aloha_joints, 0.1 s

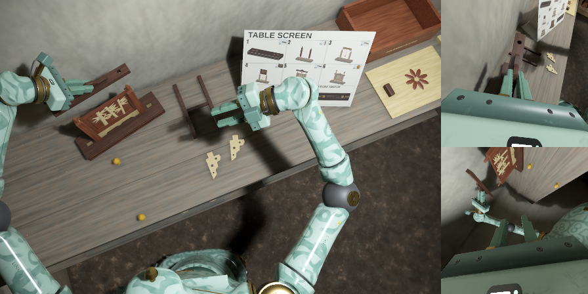R joints 94 45 -56 78 -74 96 45, 546 -155 388, -4 91 -40, -58 -35 -74, 30. L joints 122 33 -104 51 -66 81 -70, 687 200 355, 34 -61 -72, -88 -48 0, 10. Torso joints 287. Base. Camera 243 -131 1212, 26 -2 -96, -10 -99 0
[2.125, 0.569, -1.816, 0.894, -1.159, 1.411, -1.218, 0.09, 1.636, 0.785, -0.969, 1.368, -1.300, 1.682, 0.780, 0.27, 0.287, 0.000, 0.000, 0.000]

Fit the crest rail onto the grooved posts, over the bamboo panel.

[2.102, 0.594, -1.811, 0.936, -1.159, 1.372, -1.204, 0.00, 1.636, 0.783, -0.969, 1.367, -1.300, 1.682, 0.781, 0.27, 0.287, 0.000, 0.000, 0.000]
